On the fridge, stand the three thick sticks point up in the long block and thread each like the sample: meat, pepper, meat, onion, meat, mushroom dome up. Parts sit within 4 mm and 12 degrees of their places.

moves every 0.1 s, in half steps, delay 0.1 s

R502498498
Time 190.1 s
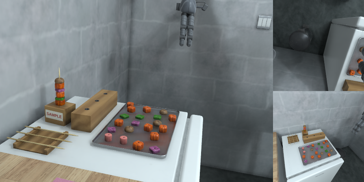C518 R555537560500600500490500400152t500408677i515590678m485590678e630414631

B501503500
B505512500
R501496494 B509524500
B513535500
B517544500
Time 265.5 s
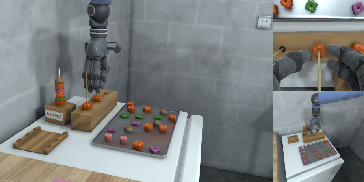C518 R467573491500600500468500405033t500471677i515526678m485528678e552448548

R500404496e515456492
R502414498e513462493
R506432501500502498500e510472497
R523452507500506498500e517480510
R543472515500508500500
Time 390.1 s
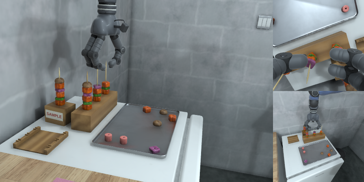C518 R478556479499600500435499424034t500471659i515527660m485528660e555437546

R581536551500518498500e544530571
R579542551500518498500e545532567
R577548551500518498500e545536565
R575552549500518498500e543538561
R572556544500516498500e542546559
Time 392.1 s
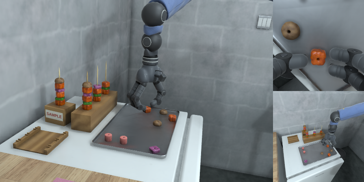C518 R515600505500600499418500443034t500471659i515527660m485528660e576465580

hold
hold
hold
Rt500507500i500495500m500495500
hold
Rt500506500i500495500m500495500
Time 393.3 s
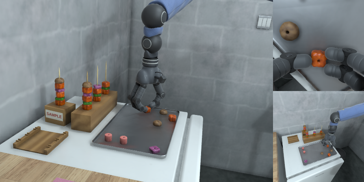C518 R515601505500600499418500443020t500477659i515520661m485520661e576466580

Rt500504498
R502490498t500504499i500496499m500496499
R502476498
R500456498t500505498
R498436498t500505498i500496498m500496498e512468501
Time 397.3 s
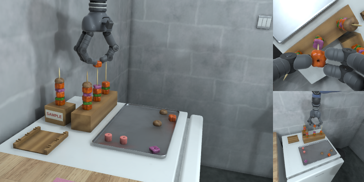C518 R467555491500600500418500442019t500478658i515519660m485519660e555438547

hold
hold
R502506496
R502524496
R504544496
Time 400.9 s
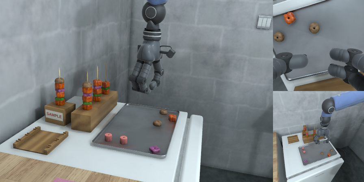C518 R515575478499600500445500417034t500471658i515527660m485528660e564446563

R540572488
R523564492
R509548495
R504530496
Re500506502
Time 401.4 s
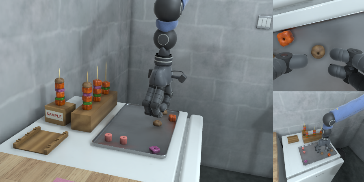C518 R524594476501600500449500414034t500471658i515527660m485528660e560457563

hold
hold
hold
R498510500
R496522502
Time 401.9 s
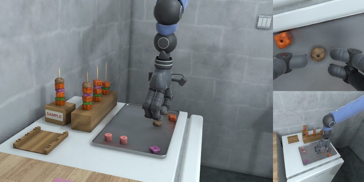C518 R525596476500600499449500414034t500471658i515527660m485528660e560457562

R498528500
R500526498
R502522498
R502518498
hold
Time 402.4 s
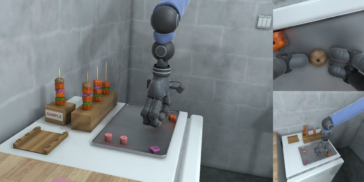C518 R524603476501600499449500414034t500471658i515527660m485528660e558463562

R502500498
hold
hold
Rt500507500i500495500m500495500
hold
hold
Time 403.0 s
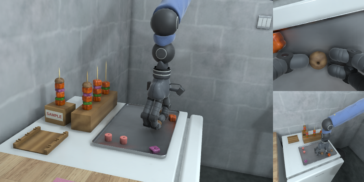C518 R524604476500600499449500414028t500475658i515525660m485525660e558464562

Ri500495500m500496500
Rm500496500
Rt500502500i500496500m500496500
Rt500497500i500499500m500501500
Rt500500499m500500499
Rt500502499i500498499m500499499
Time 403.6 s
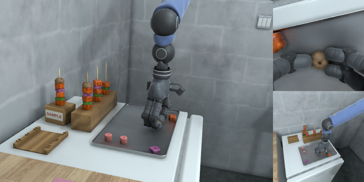C518 R524604476500600499449500414020t500477658i515519660m485521660e558464562

Rt500504498i500497499m500497499
R502490498
R502476498t500504499i500496499m500496499e508484505
R498458498e510472503
R496440500e515464506
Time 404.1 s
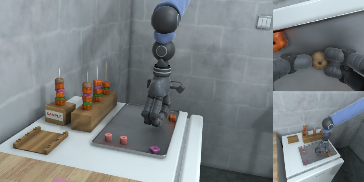C518 R524601476500600499449500414018t500479657i515518659m485520659e558462562

R486424502502502500500m500496499e519458508
R473414507500506500500e525454511
R460412512500508500500t500504499i500496499e523454507
R448416514502512500500e516458500
R440422517502516498500e510466497
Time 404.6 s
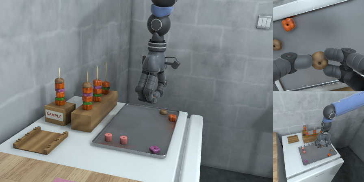C518 R516580479499600499445499417017t500479658i515518660m485519660e564449564

R436428519500518498500e507470493
R429432520500518500500e503472488
R425438522502518500500
R423444522502518500500
R421450521502518502500
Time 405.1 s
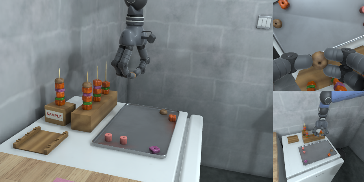C518 R497562485501600499431500428017t500479658i515518660m485519660e565440561

R417458523502516502500t500504498i500496498m500495498e481488472
R413466526502516500500e474490465
R415476525502514500500e470500464
R425488522502510502500e471508469
R442498518502506502500e475512473
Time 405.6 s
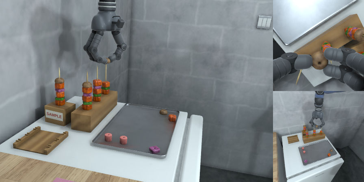C518 R473553492501600499421501438017t500479658i515518660m485519660e560437553

R458504511e480512480
R475504505
hold
hold
R502496498500500502500
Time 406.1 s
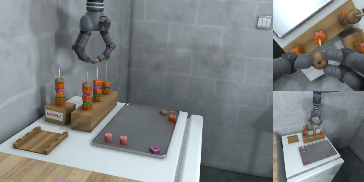C518 R464554495501600500420500440017t500479658i515518660m485519660e555439548

hold
R505498494
R507498491
R507498489
R509498489
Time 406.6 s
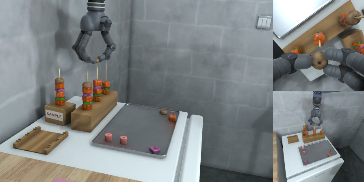C518 R465554494500600500420500440017t500479658i515518660m485519660e556439548

R509498489
R507498489
R507498489
R509498489
R507500491
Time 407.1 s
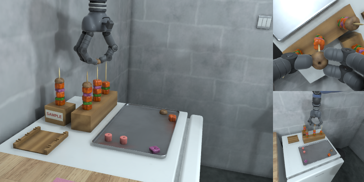C518 R467554492500600500420500440017t500479658i515518660m485519660e556439548

R507502493
R505504494
R502506496
R502508496
R502508496
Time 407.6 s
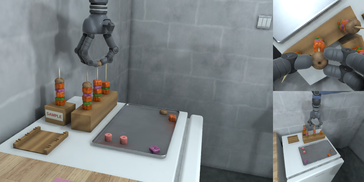C518 R467556491500600500420500440017t500479658i515518660m485519660e555440548

R502504498
R502500498
hold
hold
R502498498
R502510498
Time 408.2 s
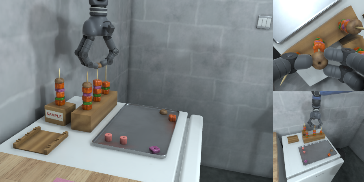C518 R467558491500600500420500440017t500479658i515518660m485519660e555441549

R504524498
R504536498
R502540498
R502534496
R502522496
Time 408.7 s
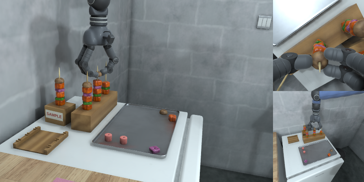C518 R468567491500600500420500440017t500479658i515518660m485519660e553446549

R502510496
hold
hold
R502496498
Ri500497499m500497499
R502496498t500501500i500499500m500499500
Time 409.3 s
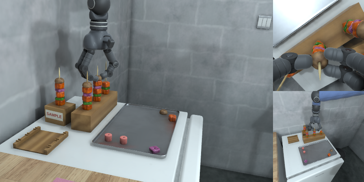C518 R468569491500600500420500440017t500479658i515518660m485519660e553448549

Rt500499500i500501500m500501500
R502494498t500498500i500502500m500502500
R502492498t500497500i500503500m500503500
R502480496t500496500i500504500m500504500
R502466496t500494500i500507500m500506500
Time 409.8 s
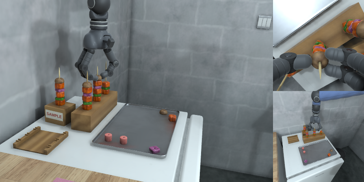C518 R468568491500600500420500440021t500477658i515520660m485521660e553448550

R502450498e507474495
R502440498
R507452493500492500500
R511474487500482500500
R516490482500468498500
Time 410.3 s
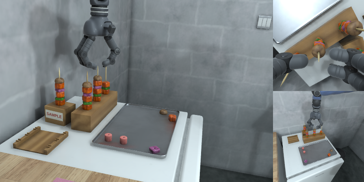C518 R468557490500600499422499438033t500472658i515527660m485527660e555441549

R523500474500456498500
R526504469500446500500e499488490
R528506469500438500500
R527504471500436500500
R525508473500436500500
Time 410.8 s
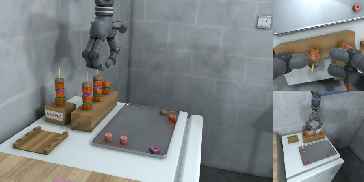C518 R474557484500600500456500410033t500471658i515527661m485527660e556437547

R523508474500436500500e497488488
R521506474500436500500e498484486
R521504476500436500500e497488488
R523506476500436500500
R521508478500436500500e494516503
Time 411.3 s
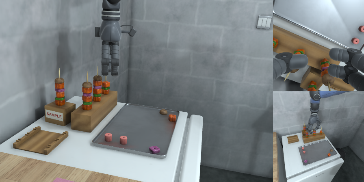C518 R480560477500600500517500401033t500471658i515527661m485527660e556432544

R521508478500436500500e491522505
R521508478500436500500
R521506476500436500500
R521506474500436500500
R521506476500436500500
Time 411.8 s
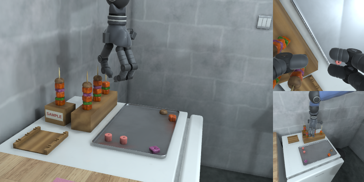C518 R485563472500600500572500430033t500471658i515527661m485527660e555433543

R521508476500436500500e492514499
R521510476500436500500e490520501
R521510478500436498500
R523508474500436498500
R525508471500436500500
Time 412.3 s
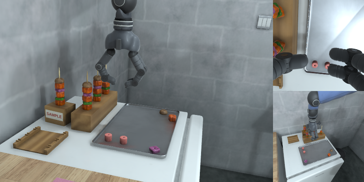C518 R490566466500600500599500486033t500471658i515527661m485527660e553433541

R525510471500436500500e494492483
R527514471500436500500
R532518465498438500500e488524499
R542524452498456500500e480540500
R553534441500478500500
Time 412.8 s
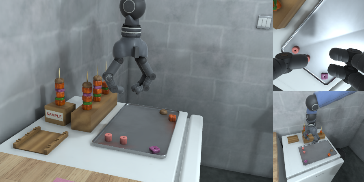C518 R497570457500600500589500546033t500471658i515527661m485527660e551433537

R560540430500490500500
R562542428
R562546430
R559550436e466534458
R548552449
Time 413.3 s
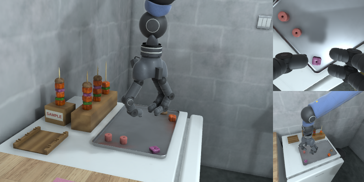C518 R513582440500600500583500556033t500471658i515527661m485527660e543441528

R535550460
R521544476
R509534491
R502518498
hold
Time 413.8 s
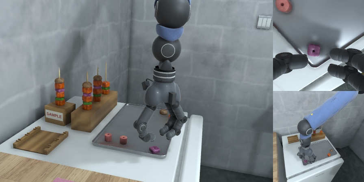C518 R521595431500600500583500555033t500471658i515527661m485527660e536450520

R502498498
hold
hold
R504500500
R506504501
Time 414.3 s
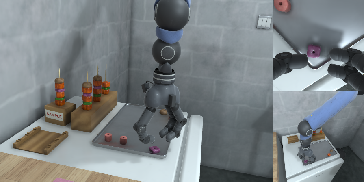C518 R521596431500600500583500555033t500471658i515527661m485527660e536451520

R506508501
R506508501
R506506501
R506506501
R506506501
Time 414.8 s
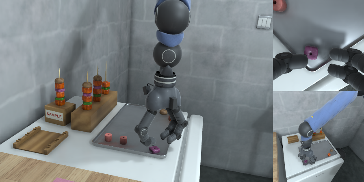C518 R522598432500600500583500555033t500471658i515527661m485527660e535453521

R506506501
R506506501
R506508499
R504508498e498504498
R502508498
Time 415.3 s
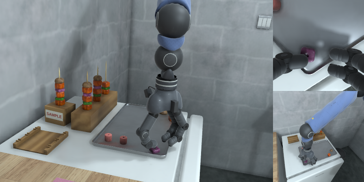C518 R523601433500600500583500555033t500471658i515527661m485527660e535455521

R502508498
R502508498
R502496498
Rt500499502
hold
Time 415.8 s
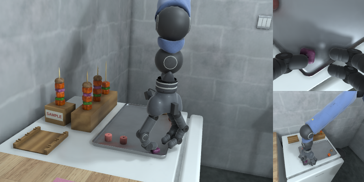C518 R523602432500600499583500555033t500472658i515527661m485527660e535455520

hold
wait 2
R502500502
R501500510
R500500516
R500500520
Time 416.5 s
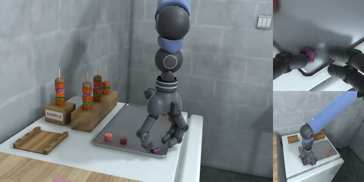C518 R523602433500600500583500555033t500471659i515527661m485527660e535455521

R498500522
R498500520
R500500514
R501500506
hold
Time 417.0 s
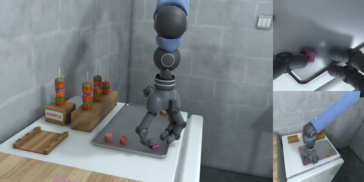C518 R522602439500600499583500556033t500471659i515527661m485527660e537455526

R500500500
hold
R500494496
R495488493
R487486491
R481492486
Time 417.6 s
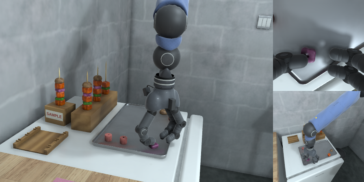C518 R522601439500600500583500555033t500471659i515527661m485527660e537454526

R483502486
R489514489
R495516493
R498508498
hold
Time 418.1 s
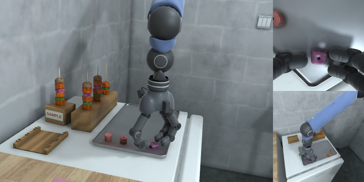C518 R518603436501600500583500555033t500471659i515527661m485527660e536456523

hold
hold
Rt500506500i500494500m500495500
hold
Rm500495500
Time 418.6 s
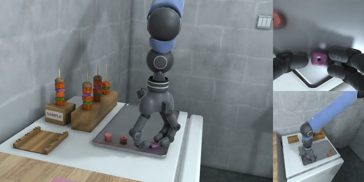C518 R518603436500600500583500555028t500474659i515524661m485525660e536456523

Rt500503500i500494500m500495500
Ri500494500m500495500
Rt500503500i500494500m500495500
Rt500498499i500499499m500495500
Rt500500499i500498499m500499500
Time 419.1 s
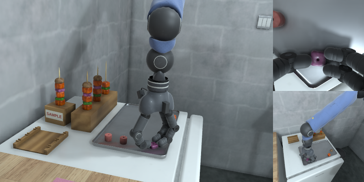C518 R518603436500600500583500555019t500477660i515518662m485518661e536456523

Rt500503498i500497498m500499499
Rt500505498i500497498m500499498
R502494498
R502480498i500496498m500498499
R500458500i500495498m500497499
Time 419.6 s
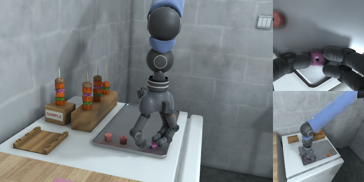C518 R518602436500600500583500555019t500477659i515518660m485518660e536456523

R497436506e519456514
R492422515e528444523
R482416532500498500500t500505498e536446536
R472414549500496500500e545448549
R465420559500494498500t500506498i500494498m500496499
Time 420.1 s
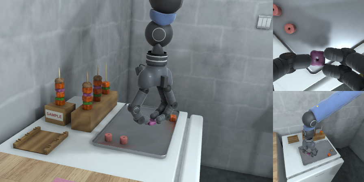C518 R514583442500600499583501556018t500477659i515518661m485518660e542443529

R462426566502492498500t500506497
R460434570502492500500i500494497m500496498
R458440572502492500500
R455444576502490500500e540472537
R455448578502490500500e538474534
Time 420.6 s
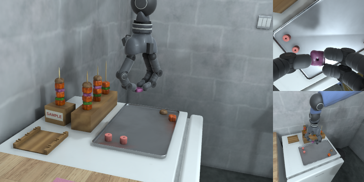C518 R503565462500600499578500563018t500477659i515518661m485518660e555432543

R455452579500490500500e534482534
R453458581500490500500e525512543
R450464585502492500500e519524542
R452472587502492500500
R450476585502492500500
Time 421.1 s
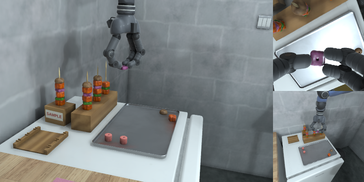C518 R489554486500600499572501570018t500477659i515518661m485518660e565430554

R452482583502494500500
R457492576502496500500
R463498564502496502500
R473504545
R485504528e494504495
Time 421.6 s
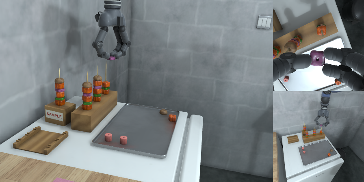C518 R477552507500600499568501573018t500477659i515518661m485518660e568432559

R495500511e495500493
Re494504497
hold
R502498496502500500500
hold
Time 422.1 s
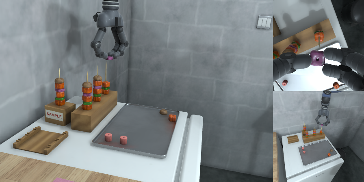C518 R476552510500600499568500573018t500477659i515518661m485518660e568431558

R500498498
R498496502
R498498504
R497498506
R495498506
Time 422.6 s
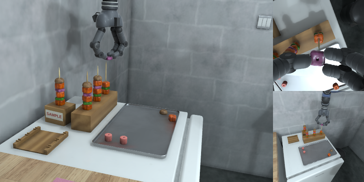C518 R475553511500600500568500573018t500477659i515518661m485518660e567431558

R495498506
R496498504
R495498506
R498500504
R500502502
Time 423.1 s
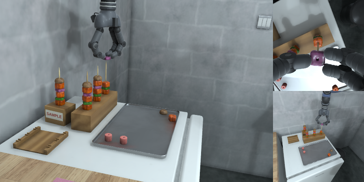C518 R473553513500600500568500573018t500477659i515518661m485518660e567432558

R500504500
R500506498
R502506496
R502506496
R502504498
